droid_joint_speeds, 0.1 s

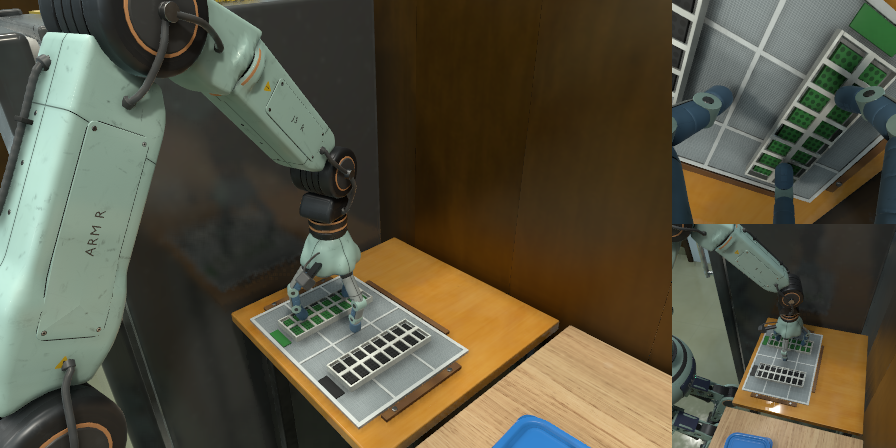R joints -9 13 114 -1 41 -71, 406 68 832, 1 2 -100, 17 99 2, 90, tips 0 -53 147, 46 27 147, -46 27 147. Torso joints 144. Base. Camera -51 -412 1332, 62 63 -46, 68 -73 -7

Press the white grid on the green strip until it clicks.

[-0.01, -0.28, -0.02, 0.02, 0.29, -0.02, 0.15, 0.000, -0.120, 0.000, 0.123, 0.071, -0.012, -0.124, 0.072, -0.015, 0.001, 0.000, 0.000, 0.00]
